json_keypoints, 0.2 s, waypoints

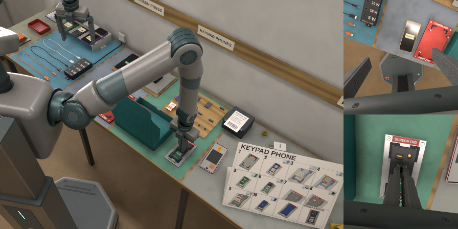R 233 -607 32, -1 0 -100, -48 -88 1, 5. L 515 -62 349, 0 0 -100, 0 -100 0, 128. Base. Camera -592 -632 1279, 63 7 -77, 16 -99 5
{"right": {"points": [234.2, -606.8, 151.6, 238.8, -596.4, 31.5, 227.1, -618.1, 31.7]}, "left": {"points": [514.5, -62.4, 469.4, 514.6, -136.5, 349.5, 514.7, 11.5, 349.4]}, "base": [0.0, 0.0, 0.000]}

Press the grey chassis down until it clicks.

{"right": {"points": [238.6, -610.0, 137.5, 244.8, -597.4, 17.5, 231.8, -621.5, 17.5]}, "left": {"points": [516.8, -65.0, 468.4, 516.6, -138.8, 348.3, 516.8, 9.2, 348.5]}, "base": [0.2, -0.1, 0.000]}
